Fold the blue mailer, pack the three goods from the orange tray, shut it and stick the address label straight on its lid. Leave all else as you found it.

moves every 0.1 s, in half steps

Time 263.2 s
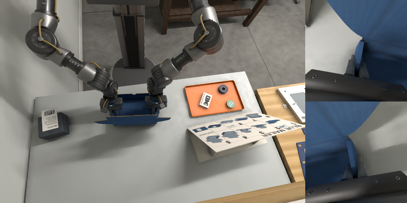C569 R457720306504588453400501493009e401628352 L514717309504586449400501493009e558617358

L500508500502500501507
L499514502
L499520502502500501500
L499524502
L499530502502500501507
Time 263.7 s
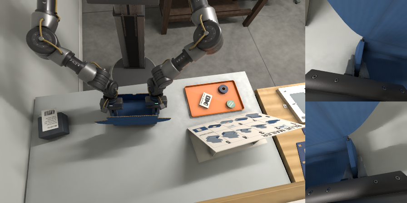C569 R457720306503588453400500494009e402628352 L514719309503586450400500493009e558618358

R501506496 L499534502
L500536500500500500507
L500536500
L501534498
hold
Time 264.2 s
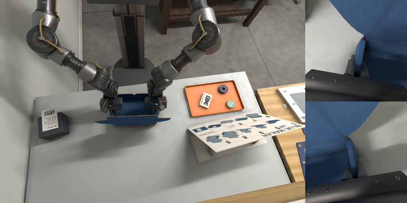C569 R457720306503588453400500494009e402628353 L514720309503588453400500493010e557619358

hold
R500498497496500499505 L501512498497500500505
R497492500500500500500 L498496499500500500500
R487492500500502500500 L487492497498502499500
R472492504500504500500 L474492495497504500500
R462496506501504498500 L462494496e468498493
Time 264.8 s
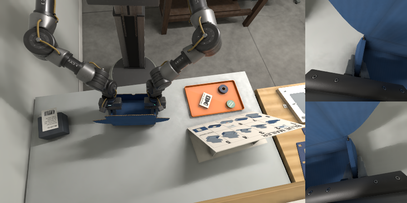C569 R454719306502588453400500495009e399627352 L512720309503588453400500495009e556618358

R462498506501504498500 L464498495500504500500
R478506503 L476504494
R492512501502502501515 L492510497500502500515
hold
R502504501500500500500
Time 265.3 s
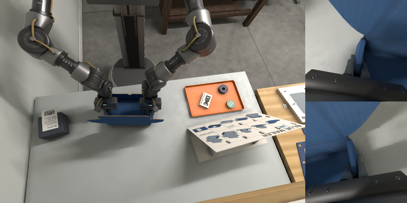C569 R449720307501589454400500498019e396627353 L507720308501589454400500497019e552618357

L502504501
R500498500 L500496500
R505458496 L500446500
R514410495 L504392501500504500510
R513380500502498497500 L521364509506508499500e545396497
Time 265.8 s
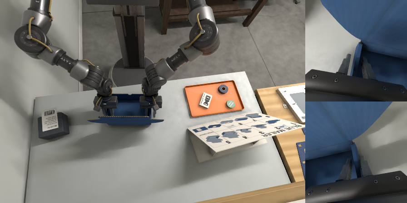C569 R450712306502589454400501498024e395622351 L507710308501589453400500498034e555611356

R502378507508498496503e479418484 L547380521510514497511e565396510
R473390515509498495500 L588422533515518497500
R445406525511500496496 L622466542515522497508
R419428536512500494500 L641494546517520498500
R414442539509498495500 L643498548514518498509
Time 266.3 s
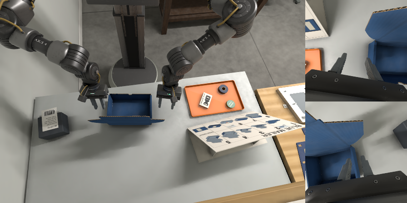C569 R442687311506592460400505497025e381606351 L529693316497593463401502513053e579595364

R435466531507498498500 L643500550515518497500e612482574
L640500551514518498508e603486580
L640502548514518498500e598504586
R501502498 L646504547514518498510
L646504547515518497500
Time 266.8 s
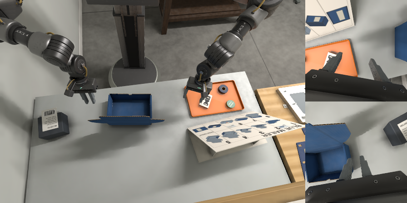C569 R434682314508593463400507496022e372603353 L565693328494597475404501528080e604594385

L637510548514518495503e561514575
L613536540510514497500
L587564532507510498500
L549556515
hold
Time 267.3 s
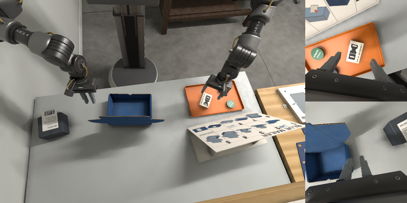C569 R434682315507593463400506496022e372603353 L590703337493598484408500539083e613600397

L503504500
hold
L499498502
hold
L498506499500500500505
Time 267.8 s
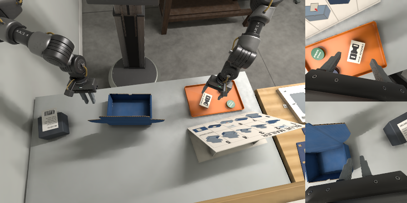C569 R434682315508593463400506496022e372603353 L591703337493598484408500539083e613600397

L498532496
L496560495
L495576496500500500497
L497572498
L500558500
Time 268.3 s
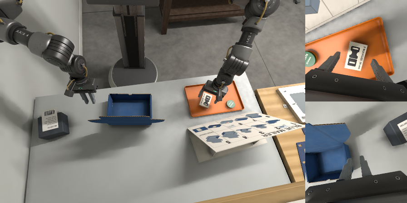C569 R434683315507593463400506496022e372603353 L590717336493599484408500539086e610608393

L500542500
L502522501500500500500
hold
L500500500
L497500500500500500495
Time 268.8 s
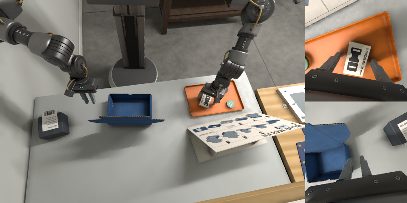C569 R434683315508593463400506496022e372603353 L590723336493599484408500539085e609612391

hold
hold
L500500500500500500495
hold
L500500500500500500495
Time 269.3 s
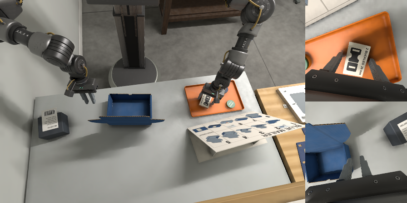C569 R434683315507593463400506496022e372603353 L590723336493599484408500539071e608612391

hold
L500498500500500500495
hold
L500498500500500500495
hold
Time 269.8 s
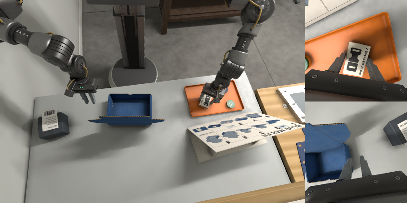C569 R434683315507593463400506496022e372603353 L590722336493599484408500539061e608612391

L500500500500500500495
hold
L500500500500500500495
hold
L499500502500500500495
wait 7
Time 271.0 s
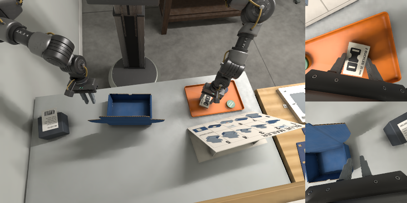C569 R434683315507593463400506496022e372603353 L590722336493599484408500539054e609612391

L499444502500498500500
L497388500500494500500e526430525
L478362496500490500500e519416518
Re498498499 L452374493500486500500e504432501
L412414482500484500500
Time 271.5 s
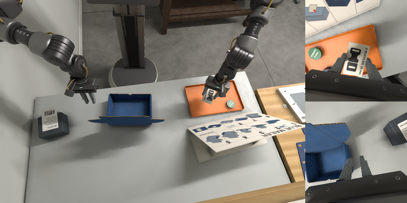C569 R434682315507593463400506496022e372602353 L586700336494598483406500533054e612598395

L381454471503482500500
L360482465503482500500
L356496467500482500500
L354498470499484502500e411504416
L355498471500486500500e398502416
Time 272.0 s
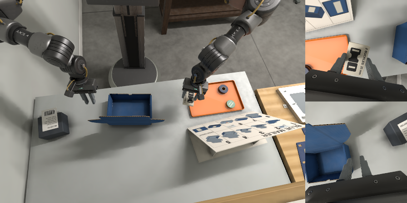C569 R434683314507593463400506496022e372602353 L553694328497599483402500518055e596597376

L356498470500486500500e387504420
L358500471500486500500e386508429
L356498467499486502500e378510436
L359500469500484500500e372508446
L358500471500484500500
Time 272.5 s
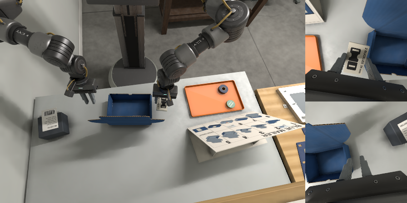C569 R434683314507593463400506496022e372602353 L518694320499599483400500505054e566599359

L361506470498486499500
L384544476497488500500
L415584482499492502500
L459614491
L488618496
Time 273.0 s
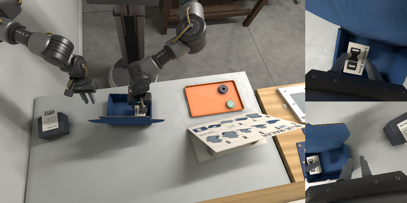C569 R434683315508593463400507496022e372602353 L492707315500599483400500496054e539611354

L503600500
L506566499498500499514
L504534501498500499510
L502512501
hold
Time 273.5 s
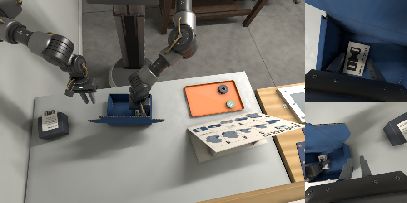C569 R434683315508593463400506496022e372602353 L492723315501599483400500496064e535621356

hold
hold
hold
hold
hold
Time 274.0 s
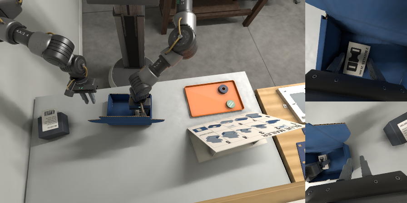C569 R434683315508593463400506496022e372602353 L492723315501598483400500496064e535622356

hold
L500446500500498500500
L502392501502494501504e525424484
L512362504502486501500e541404486
L529374512503476502503e551414494
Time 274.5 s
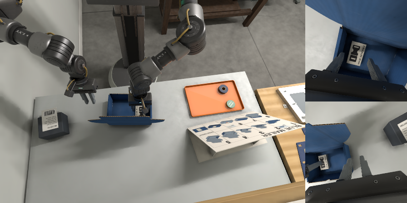C569 R434683315508593463400507496022e372602353 L494703315501599483401499490069e540610354

L567408522505468504500
L605450534508464503500
L629482542508464503500
L635496544506466502500
L637500546506468502506
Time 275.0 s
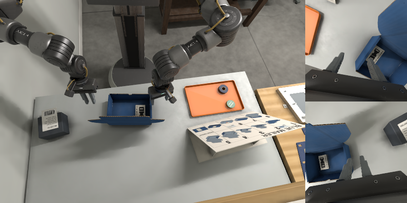C569 R434683314507593463400506496022e372602353 L521694324502599488408497461067e565602358

L634500546506470502504
L632498545505470504500e611496559
L632500545503470502504e605490564
L632500545504472501500
L632500545506472502500
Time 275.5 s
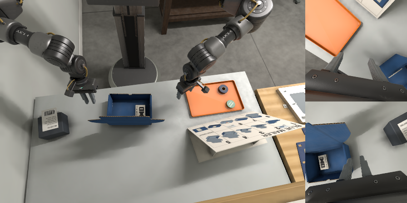C569 R434683315507593463400506496022e372603353 L554694335503600492420497439072e593601374

L631498543505470504500
L632500545505470504503
L632502545504470501500
L634500543504470501500
L631500543504470501500e551490578
